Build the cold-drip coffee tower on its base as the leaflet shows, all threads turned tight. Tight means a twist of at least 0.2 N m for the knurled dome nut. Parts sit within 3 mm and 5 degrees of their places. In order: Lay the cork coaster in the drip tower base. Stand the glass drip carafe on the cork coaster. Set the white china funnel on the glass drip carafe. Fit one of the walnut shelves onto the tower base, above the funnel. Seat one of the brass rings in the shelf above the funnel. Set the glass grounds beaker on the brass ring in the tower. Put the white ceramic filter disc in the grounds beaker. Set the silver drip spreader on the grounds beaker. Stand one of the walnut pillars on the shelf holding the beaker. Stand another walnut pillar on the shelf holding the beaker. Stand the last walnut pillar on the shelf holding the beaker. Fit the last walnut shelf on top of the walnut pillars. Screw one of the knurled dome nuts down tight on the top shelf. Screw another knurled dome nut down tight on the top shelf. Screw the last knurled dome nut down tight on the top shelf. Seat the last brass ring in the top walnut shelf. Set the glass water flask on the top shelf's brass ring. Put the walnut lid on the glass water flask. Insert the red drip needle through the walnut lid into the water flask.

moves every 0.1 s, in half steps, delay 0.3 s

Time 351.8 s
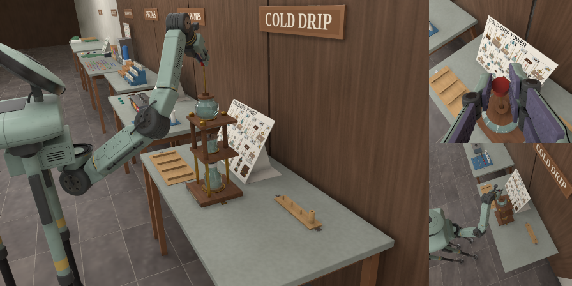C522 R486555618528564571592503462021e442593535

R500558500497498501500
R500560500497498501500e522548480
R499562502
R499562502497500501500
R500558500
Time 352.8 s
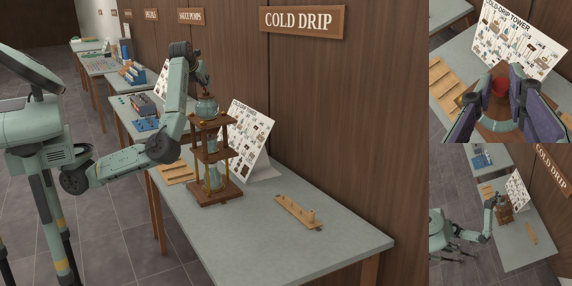C522 R486582619529566570592500461021e450613524

R500500500499500502515
hold
hold
hold
hold
hold
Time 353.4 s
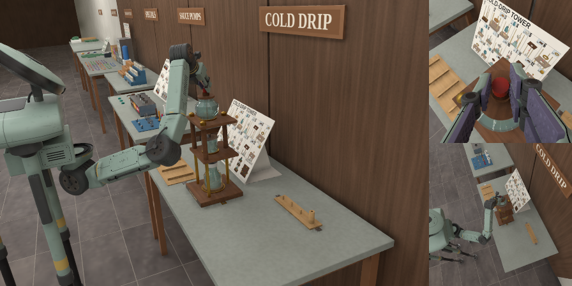C522 R486583619528566569592501462028e450614524

R499496497
R494484483
R485468466498500499524
R481452453
R477442446
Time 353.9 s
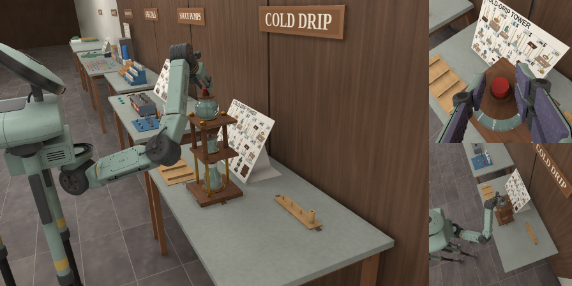C522 R485582618528566569592501462036e450613523

R477438443
R479440447e482468492
R483448456
R487462470
R493480484
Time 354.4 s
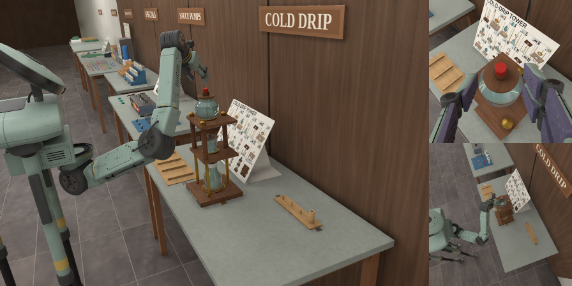C522 R480567604529566569592500462060e445604519

R498494495
hold
R500500500
hold
hold
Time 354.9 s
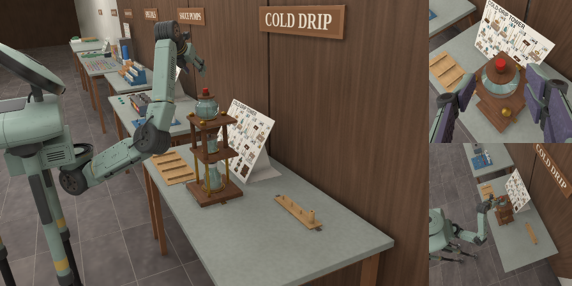C522 R478562600528567569592500462060e443601518

hold
hold
hold
hold
hold
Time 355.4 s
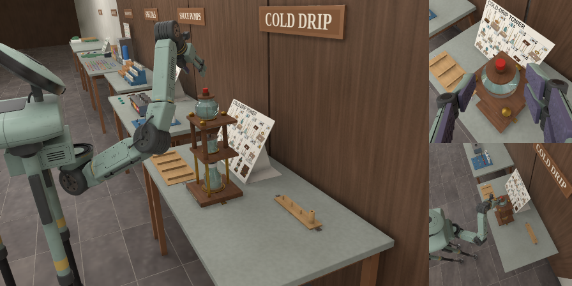C522 R478562600528567569592500462060e443601518

hold
hold
hold
hold
hold
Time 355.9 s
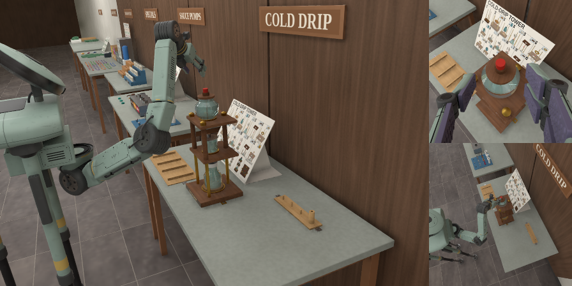C522 R478562600528567569592500462060e443601518

done
